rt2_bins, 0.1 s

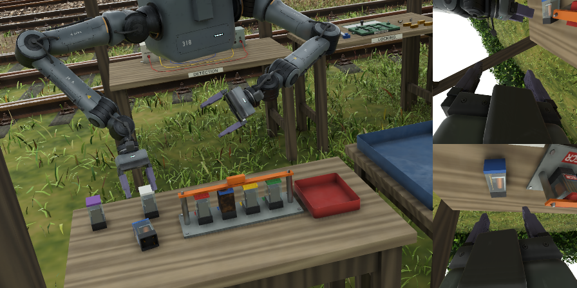R 338 -429 165, 53 -8 -85, 4 100 -6, 74. L 427 -189 356, -7 -97 -24, 57 16 -81, 94. Base. Camera 1666 -862 902, -80 44 -41, 52 85 -12

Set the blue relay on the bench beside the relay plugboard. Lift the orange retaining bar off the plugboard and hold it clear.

0 125 125 112 131 126 120 54 126 123 128 116 148 140 0 128 128 128
